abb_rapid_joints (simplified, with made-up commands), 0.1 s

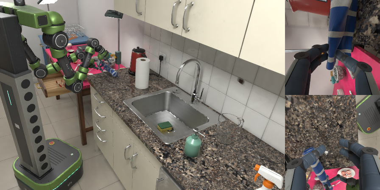R joints 7 9 141 -20 -109 -164, 450 -302 1044, 5 -1 -100, -81 59 -5, 29, tips 0 -24 145, 12 22 146, -12 22 146. L joints -35 14 102 -5 -81 8, 628 -127 982, 87 -43 -26, -24 12 -96, 8, tips 0 11 144, 12 -14 148, -12 -14 148. Torso joints 609. Base. Camera -852 -1396 1774, 76 42 -50, 51 -86 5
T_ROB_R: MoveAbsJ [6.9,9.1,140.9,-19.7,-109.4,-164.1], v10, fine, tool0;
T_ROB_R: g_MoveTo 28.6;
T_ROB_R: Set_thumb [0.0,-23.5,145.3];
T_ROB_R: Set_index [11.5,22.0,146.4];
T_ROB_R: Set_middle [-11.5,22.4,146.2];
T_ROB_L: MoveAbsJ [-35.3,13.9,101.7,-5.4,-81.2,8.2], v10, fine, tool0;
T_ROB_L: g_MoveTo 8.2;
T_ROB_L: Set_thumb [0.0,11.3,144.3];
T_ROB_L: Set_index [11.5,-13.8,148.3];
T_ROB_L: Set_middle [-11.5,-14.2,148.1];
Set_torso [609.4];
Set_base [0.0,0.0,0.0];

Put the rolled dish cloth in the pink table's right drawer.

T_ROB_R: MoveAbsJ [6.9,9.1,140.8,-19.7,-109.4,-164.0], v10, fine, tool0;
T_ROB_R: g_MoveTo 29.1;
T_ROB_R: Set_thumb [0.0,-24.0,145.4];
T_ROB_R: Set_index [11.5,22.6,146.3];
T_ROB_R: Set_middle [-11.5,22.5,146.4];
T_ROB_L: MoveAbsJ [-35.7,13.0,103.1,-6.2,-78.6,8.5], v100, fine, tool0;
T_ROB_L: g_MoveTo 0.0;
T_ROB_L: Set_thumb [0.0,-3.6,137.6];
T_ROB_L: Set_index [11.5,2.6,141.1];
T_ROB_L: Set_middle [-11.5,1.4,141.0];
